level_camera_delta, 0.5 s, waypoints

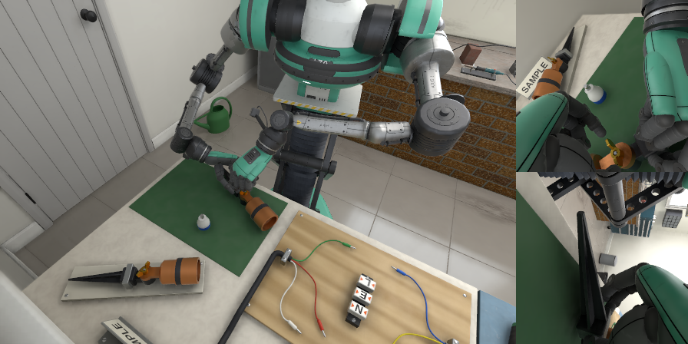R -44 636 541, 43 61 -67, 84 0 55, 27, tips 15 24 124, 24 66 125, 6 66 125, -10 43 56, -22 42 51. L -21 582 502, 0 100 -1, 83 0 56, 22, tips 15 -22 124, 15 -72 125, 6 -44 74, -10 -40 66, -22 -39 59. Base. Camera 1481, 2 72 69, 100 -3 0

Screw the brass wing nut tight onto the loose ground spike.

R499504501501500500485t509542481i497480493m499479490r500500500l500500500 L500507500499381500496t500497500i500503500m500500500r500500500l500500499 B500500500
